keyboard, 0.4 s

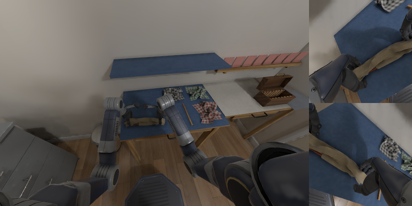R 35 598 368, 2 95 -31, -4 31 95, 46, tips 15 17 124, 21 78 125, 4 78 125, -12 77 122, -28 80 110. L -162 593 359, 10 95 -30, 8 -31 -95, 40, tips 15 -20 124, 21 -75 125, 4 -74 125, -12 -74 122, -27 -77 109. Base. Head -9 49. Camera 1442, 0 75 66, 100 0 0

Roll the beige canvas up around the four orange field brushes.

R> x1 L> a1 f1 w5 x10 thumb 0 -3 0 index 0 3 0 middle 0 6 0 ring 0 6 0 little -1 6 0
